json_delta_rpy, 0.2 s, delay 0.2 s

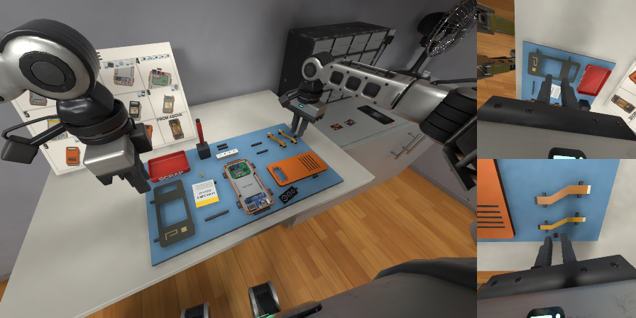R 522 -338 35, 0 0 -100, 93 37 0, 18. L 348 107 139, 0 0 -100, 99 15 0, 19. Base. Head -15 47. Camera 117 -20 410, 65 -17 -74, -26 -97 0

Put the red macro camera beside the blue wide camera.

{"right": {"position": {"x": 0.3, "y": 0.7, "z": -2.6}}}
